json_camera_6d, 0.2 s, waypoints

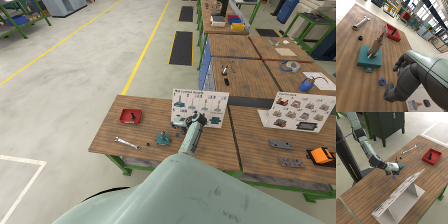R 78 142 983, 0 62 79, -78 -49 38, 25, tips 22 25 129, 22 87 130, 8 53 89, -13 48 79. Base. Head -62 52. Camera 926, 0 -62 -79
{"arm": {"position": [0.078, 0.142, 0.983], "rotation": [-0.620, 0.617, -0.485, -0.785, -0.488, 0.382], "gripper": 0.025, "thumb": [0.022, 0.025, 0.129], "index": [0.022, 0.087, 0.130], "middle": [0.008, 0.053, 0.089], "ring": [-0.013, 0.048, 0.079]}, "base": [0.000, 0.000, 0.000], "head": [-1.083, 0.906]}

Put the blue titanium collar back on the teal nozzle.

{"arm": {"position": [0.078, 0.142, 0.984], "rotation": [-0.619, 0.617, -0.485, -0.785, -0.488, 0.382], "gripper": 0.025, "thumb": [0.022, 0.025, 0.129], "index": [0.022, 0.086, 0.130], "middle": [0.008, 0.052, 0.090], "ring": [-0.013, 0.048, 0.079]}, "base": [0.000, 0.000, 0.000], "head": [-1.082, 0.906]}
